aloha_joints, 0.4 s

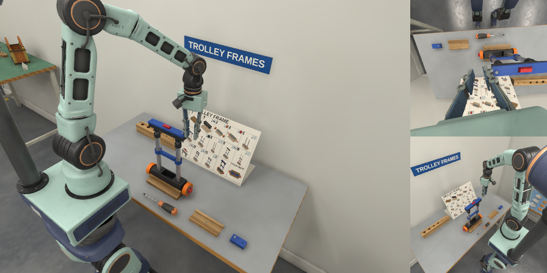R joints 0 9 -22 116 4 55 144, 402 -135 389, 1 0 -100, -20 98 0, 26. Torso joints 436. Base. Camera -261 -598 974, 69 41 -60, 55 -83 6
[-0.003, 0.161, -0.384, 2.032, 0.077, 0.955, 2.520, 0.19, 0.436, 0.000, 0.000, 0.000]

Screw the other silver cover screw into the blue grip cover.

[0.241, 0.352, -0.364, 2.074, 0.180, 0.743, 1.837, 0.19, 0.436, 0.000, 0.000, 0.000]
